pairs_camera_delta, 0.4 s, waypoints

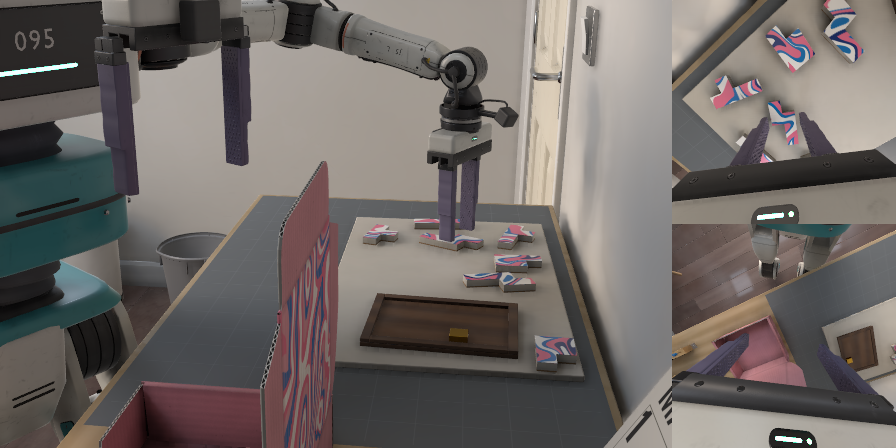R -147 -57 831, 0 95 32, 64 -25 72, 128. L 198 6 1395, 1 95 32, -59 26 -76, 57. Base. Camera 491, 0 -95 -32

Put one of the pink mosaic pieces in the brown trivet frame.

L: position x=+0 y=+7 z=+4 rotation rx=+0.0 ry=-0.6 rz=+0.3 | base forward=+0 left=+0 turn_left=+0.0
